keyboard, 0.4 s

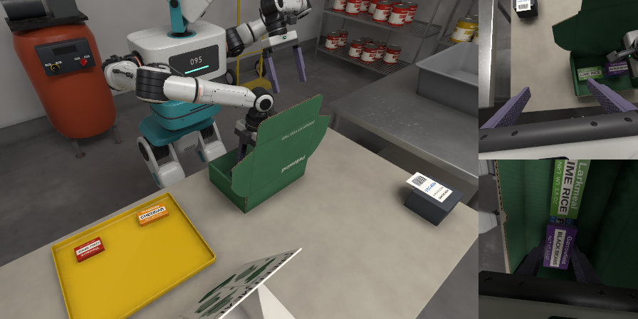R 31 664 718, -14 98 -11, 64 0 -77, 55. L 185 454 946, 30 89 -35, -76 0 -64, 128. Base. Camera 734, 1 65 76, 100 -1 0

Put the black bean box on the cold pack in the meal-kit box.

R> a1 f33 x10
